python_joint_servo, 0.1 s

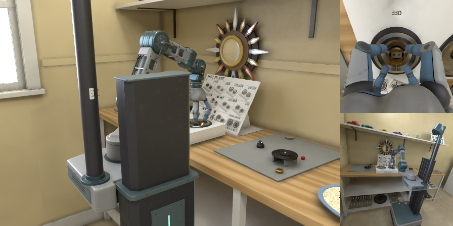R joints 41 39 19 102 0 58 -38, 247 -489 94, 0 0 -100, 73 -68 0, 69, tips 0 -44 157, 43 0 157, 0 44 157, -44 0 157. Torso joints 588. Base. Camera -908 457 505, 80 -54 -25, -57 -82 -2
arm.servo_j([0.721, 0.686, 0.338, 1.785, -0.001, 1.015, -0.656])
arm.gripper.move(0.069)
arm.move_thumb(0.000, -0.044, 0.157)
arm.move_index(0.043, 0.000, 0.157)
arm.move_middle(0.000, 0.044, 0.157)
arm.move_ring(-0.044, 0.000, 0.157)
torso.move(0.588)
base.move(0.000, 0.000, 0.000)

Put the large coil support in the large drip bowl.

arm.servo_j([0.728, 0.677, 0.332, 1.760, -0.001, 1.058, -0.654])
arm.gripper.move(0.072)
arm.move_thumb(0.000, -0.046, 0.157)
arm.move_index(0.045, 0.000, 0.157)
arm.move_middle(0.000, 0.046, 0.157)
arm.move_ring(-0.046, 0.000, 0.157)
